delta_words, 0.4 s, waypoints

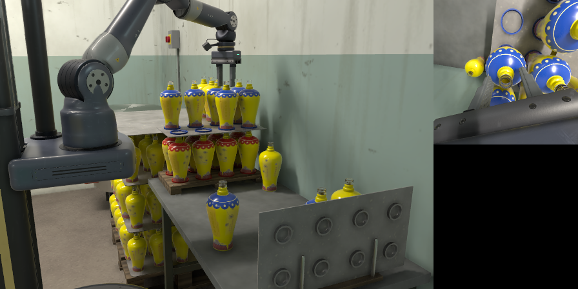R 35 106 1439, 0 100 0, -75 0 66, 48. Base. Camera 504, 0 23 97, 100 1 0

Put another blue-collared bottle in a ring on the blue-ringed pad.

R up 34 near 23 tipaway 0 B500501500
